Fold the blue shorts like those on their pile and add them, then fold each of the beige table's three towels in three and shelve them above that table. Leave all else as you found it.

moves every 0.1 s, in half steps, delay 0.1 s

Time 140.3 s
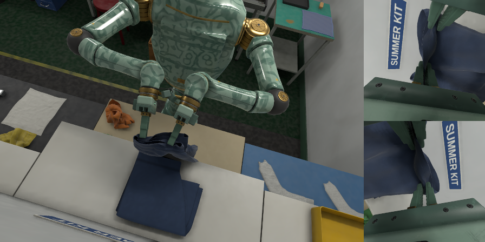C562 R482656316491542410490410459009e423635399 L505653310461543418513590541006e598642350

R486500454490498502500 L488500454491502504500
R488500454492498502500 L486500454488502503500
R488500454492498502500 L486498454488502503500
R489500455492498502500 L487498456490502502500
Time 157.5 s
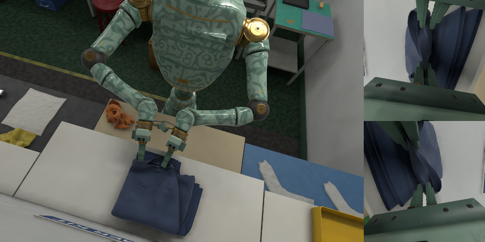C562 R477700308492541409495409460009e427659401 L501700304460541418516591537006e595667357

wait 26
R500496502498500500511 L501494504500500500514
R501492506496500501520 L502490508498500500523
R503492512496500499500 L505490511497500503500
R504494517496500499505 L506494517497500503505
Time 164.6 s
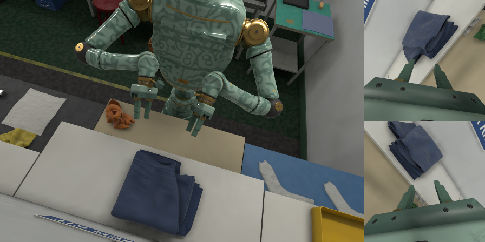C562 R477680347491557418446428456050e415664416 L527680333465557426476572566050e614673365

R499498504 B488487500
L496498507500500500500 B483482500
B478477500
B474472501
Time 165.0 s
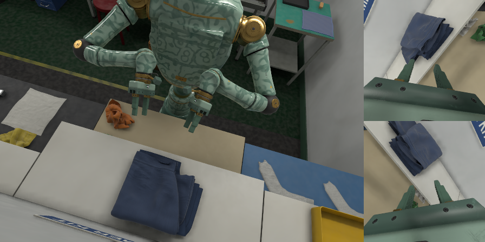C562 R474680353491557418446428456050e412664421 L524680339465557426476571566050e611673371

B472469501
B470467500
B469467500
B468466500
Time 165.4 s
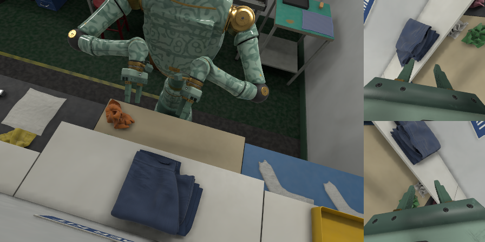C562 R464680368491557418446428456050e403664436 L515680354465557426476571566050e602673386

B469467500
B471468500
B473471501
L501500498 B476474501
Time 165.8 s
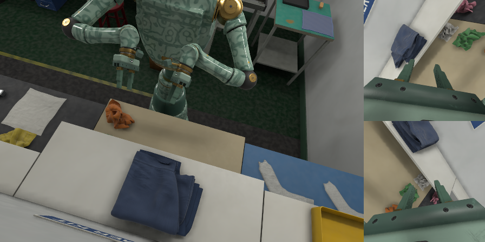C562 R454680385491557418446428456050e392664453 L505680371465557426476571566050e592673402

B480478500
B484483500
B489489500
B495494500
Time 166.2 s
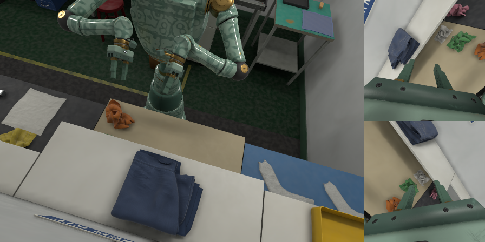C562 R447680396492557418446428456050e386664464 L498680382465557426476571566050e585673414

hold
hold
hold
hold
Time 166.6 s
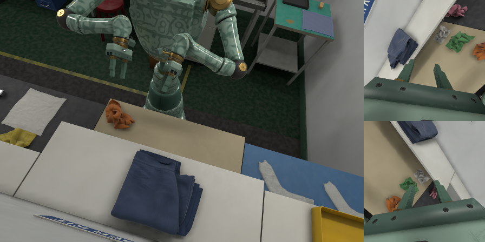C562 R446680397492557418446428456050e384664465 L497680383465557426476571566050e584673415

hold
hold
hold
R495500503503504497500 L498500500504502499500
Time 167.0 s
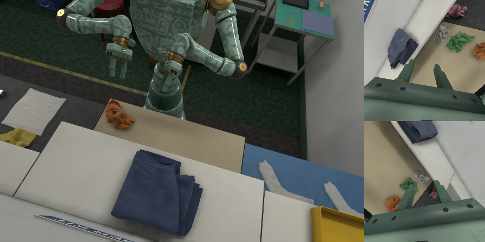C562 R446680397492557418446428456050e384664465 L497680383465557426476571566050e584673415

R490500509507508494500 L492500502509502496500
R483500515512514491500 L488500503513502493500
R480500518516518490500 L485500504516504492500
R476500521517520487500 L485500504520506491500
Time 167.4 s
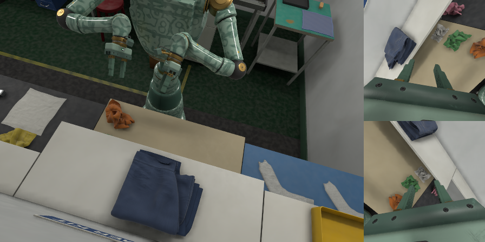C562 R444680399489561422440433456050e384664465 L496681383466562429479568570050e581672414

R476500521519522487500 L485500504522506490500
R475500523519522485500 L483500504522504488500
R475500523519522485500 L483500506522504488500
R473500523521522486500 L483500506522506488500
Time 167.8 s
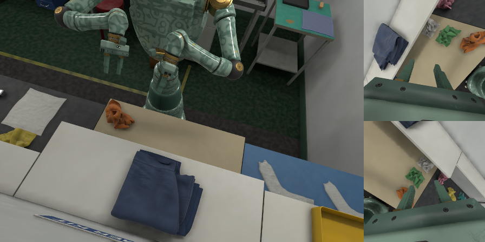C562 R439681404484574434426447459050e382660465 L491681384469576443487556582050e574667408

R475500523521522486500 L483500504522506490500
R477500522519522487500 L485500504520504491500
R477500522519522485500 L485498506520504491500
R477500524519522485500 L485498506522506488500
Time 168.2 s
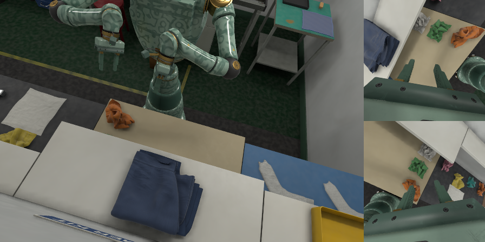C562 R434681408483583447416460464050e380655466 L488681385472585456494545589050e570663406

R477500524521522484500 L483498506522506488500
R477500522521522486500 L483498504522504490500
R477498522519522487500 L483498506522504490500
R477498524519522487500 L485498506520506491500
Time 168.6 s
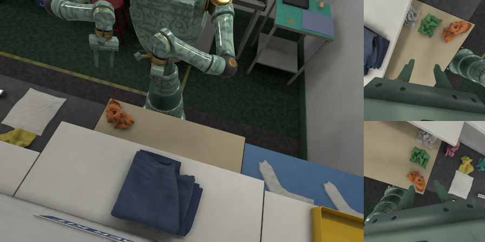C562 R429681413485591462407474474050e377649468 L484681386478593471500530596050e564657403

R479498524519522485500 L485498506520506489500
R479498524519522485500 L485498506522504488500
R479498524519522487500 L485496506522504490500
R481498521517520487500 L486496503518504491500e467486498
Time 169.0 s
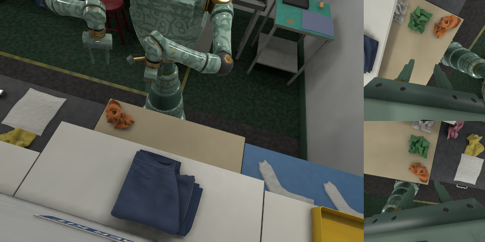C562 R424681418491597478402487487050e373645472 L481681387485598488506513599050e557651401

R484498519515516488500 L488498503516504492500
R487498514512512491500 L491498504513504495500
R492498510509510496500 L495498503507502496500
L499498502504500499500
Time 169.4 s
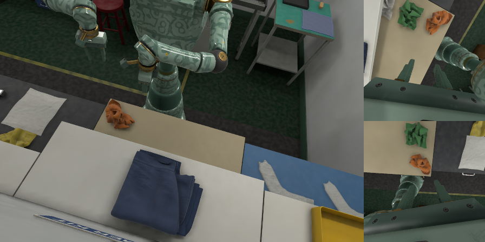C562 R420680422497599490400497499050e371642476 L478680388491600501509500600050e551648401

hold
L500500500500500500500
L500500500
R498500500500500498500
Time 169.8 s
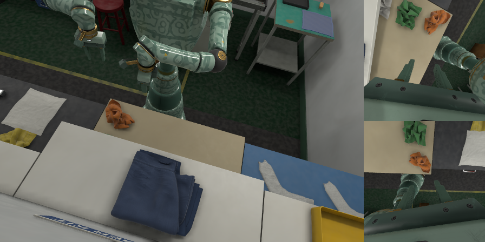C562 R420680422497600492400497501050e371642476 L478680388492600503510498600050e550648401

R500504500 L500504502
R500512502500500500500e498504500 L502512501e507496496
R502520501e498506500 L502520500e511494493
R500526500e496512501 L502526500e509504494
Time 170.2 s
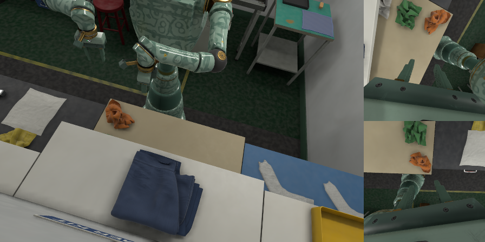C562 R420681422498600492400498501050e371642476 L478682388492600502510498600050e550648401

R500534500e496518501 L500534500e507516494
R500544502e496528501 L500542500e505524495
R500548502e498534500 L500548500e505528495
R500546500e498534499 L500548502e505530495
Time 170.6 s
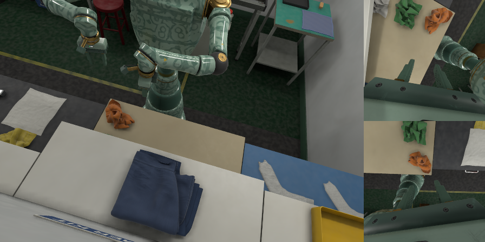C562 R420689422498600492400498501050e370646476 L478689388492600502510498600050e552651399

R500544500e498534499 L500544502e503532495
R500538500e498532499 L500536500e503530495
R500536502e498532499 L502536500e503530495
R500536502e497532497 L502538501e503530495
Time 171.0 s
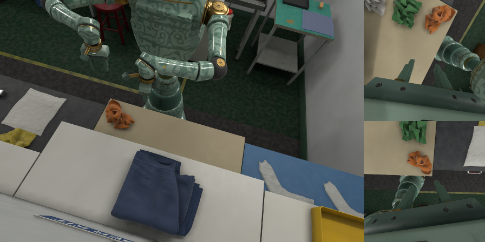C562 R420699422498600492400498501050e370654476 L478699388492600502510499600050e553657398

R500538500e497534497 L500540500e502532493
R500542500e497538497 L500542500e500536494
R500542500e497538497 L500540502e500536494
R500538500e497534497 L500538502e500532494
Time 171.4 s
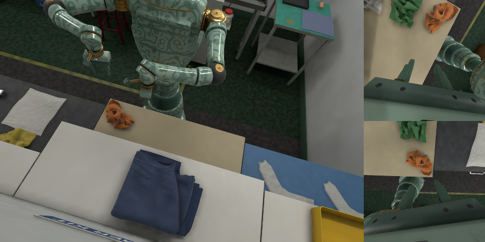C562 R420708422498600492400498501050e369661476 L478708388492600502510498600050e553665397

R500536502e497534497 L500538500e500530494
R500538502502500500500e497536497 L500538500e500532494
R500536502e497532495 L500534500e500530494
R500540500e497534495 L500538500e502532491
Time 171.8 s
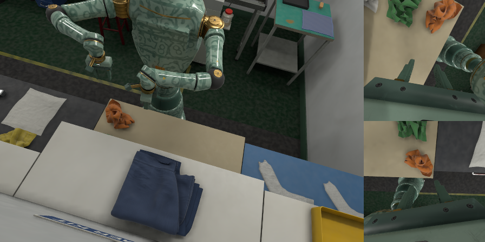C562 R420716422498600492400498501050e368669475 L478716388492600502510498600050e554672396

R500544500e497540495 L502544501e502538491
R500542500e497540495 L502542501e502538491
R500538500e497536495 L500538500e500534492
R500536502e497536495 L500538502502500500500e500532492
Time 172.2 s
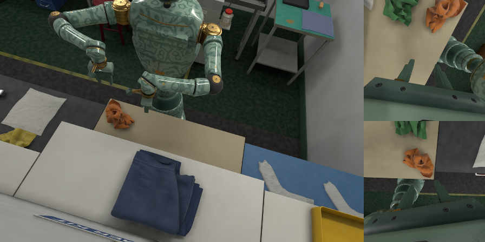C562 R420725422498600492400498501050e367677474 L478725388492600502510499600050e554679394

R500540502e495536495 L500540502e500534492
R500538500e495536495 L500538500e501534489
R500542500e494540493 L500540500e501536489
R502544501e494542493 L500544500e501538489
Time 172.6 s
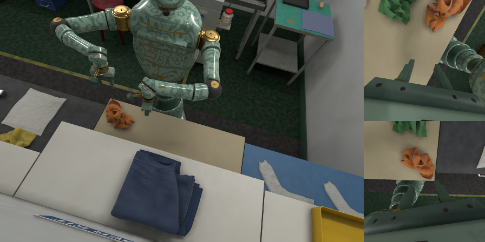C562 R420734422498600492400498501050e367685473 L478734388492600503510498599050e554686392

R500542502e494538493 L500542502e501536489
R500542502e494540493 L500542502e501536489
R500540502e494540493 L500540502e501534487
R500540500e494538493 L502540500e501534487
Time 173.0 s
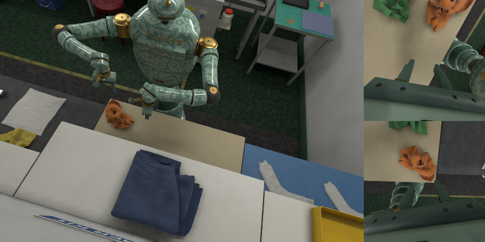C562 R420743422498600492400498501050e365694472 L478743388492600503510498599050e554694390

R500542500e494538493 L502542500e501532487
R500538500e494536493 L500538502e501530487
R500530502e494534493 L500530502e501524487
R501522504e494526493 L500522502e501518489
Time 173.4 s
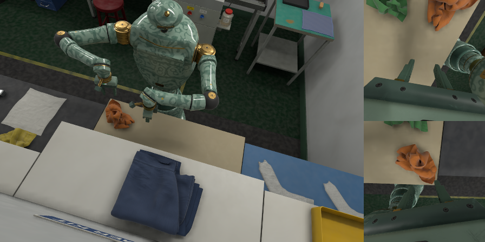C562 R420752422498600492400498501050e364702470 L478752388492600503510498599050e555701387

R500514502 L500512502498500500500e500508494
R500506502498500500500 L500504502e500498498
hold
hold
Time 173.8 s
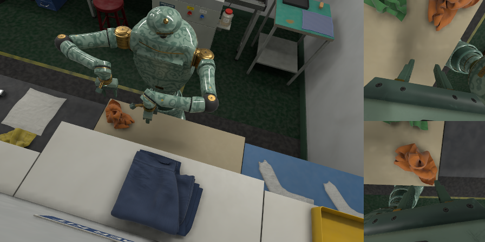C562 R420755422498600491400498501050e363705470 L478755388492600502510499600050e555703385

hold
hold
B493501500
B479504500
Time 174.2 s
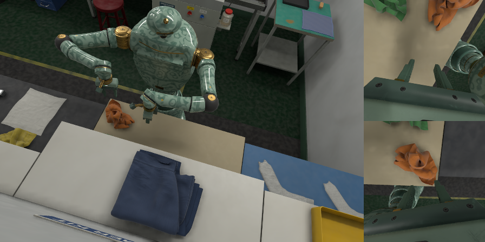C562 R420755422498600491400498501050e363705470 L478755388492600502510499599050e555703385

B467507500
B464508500
B472506500
B487502500
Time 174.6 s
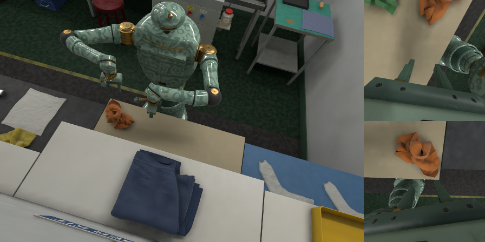C562 R427755435498600491400498501050e370705483 L485755401491600502510499600050e562703398

hold
hold
hold
hold
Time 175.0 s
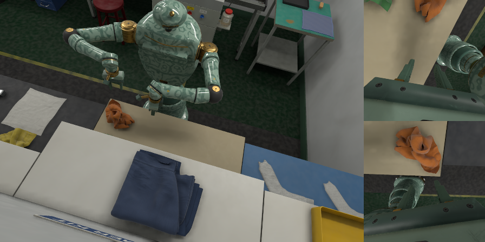C562 R426756436498600492400498501050e370706483 L484756401492600502510498599050e562703399

hold
hold
R498504500498494500500 L494504500500504500500
R497506503499488502497 L490506501500508500497
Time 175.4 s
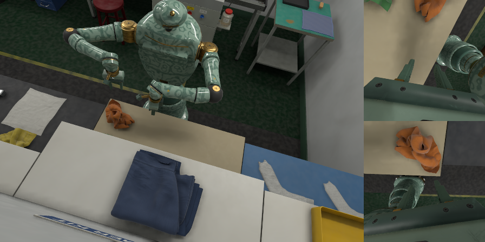C562 R427755436498600491400498501050e370706483 L485755402492600502510499599050e562703399

R495512503497480505500 L482510503498512500500
R495518503497474505500 L477516500498516500500
R493520504495472505500 L473518501498518500500
R491520504495470505496 L471518499498520500497
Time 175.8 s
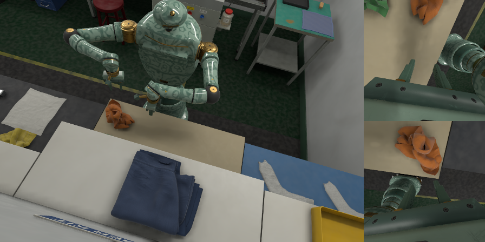C562 R426758436496599489401495488047e369708485 L481758402492600502519499598047e558705399

R491520504493468506500 L471520501499520502500
R492522502494468508500 L471520499499520502500
R492522502496468507500 L471520499498520500500
R493522504495468505497 L471518501498520500497
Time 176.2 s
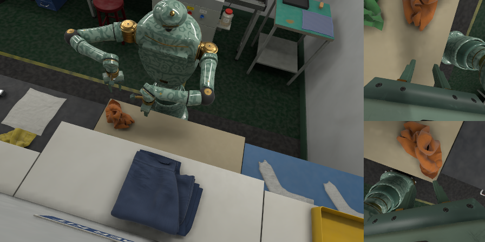C562 R424763437495599484407490465043e368712488 L475762401491600503533500594044e552710399

R493520504495468505500 L471518501498520500500
R493520504496470507500 L471518499496520501500
R493520504496470507500 L471520499497520503500
R491522504495468505496 L471520501499520502497
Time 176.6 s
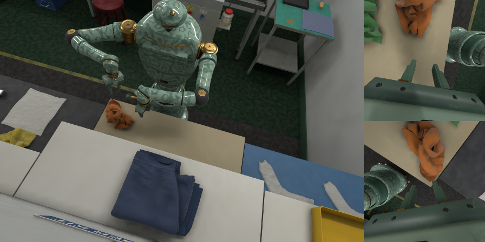C562 R422767437495598480418484445040e368715492 L468766401492600503547501588041e545714400

R493522504493468506500 L471518501498520500500
R493520504493468506500 L471520499498520500500
R493520504495468505500 L471520499498520500500
R493520504496468507496 L471520501498518500496
